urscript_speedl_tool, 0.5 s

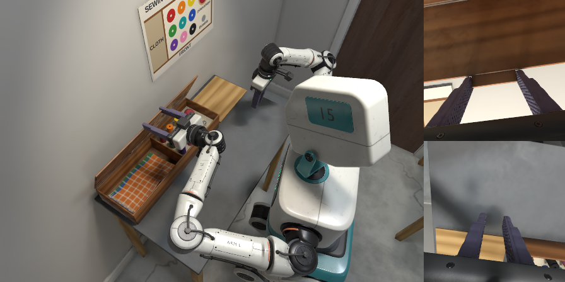R 199 944 874, -7 100 5, -55 0 -83, 30. L -192 832 689, -82 20 54, -55 0 -83, 80. Base. Camera 1107, 1 81 58, 100 -1 0

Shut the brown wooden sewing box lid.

speedl(in_tool([0.000, 0.000, 0.000, 0.00, 0.00, 0.00]), a=5) # right
rq_move(194) # right
speedl(in_tool([0.060, 0.000, -0.067, 0.01, 0.05, 0.01]), a=5) # left
rq_move(108) # left
set_base([0.000, 0.000, 0.000])
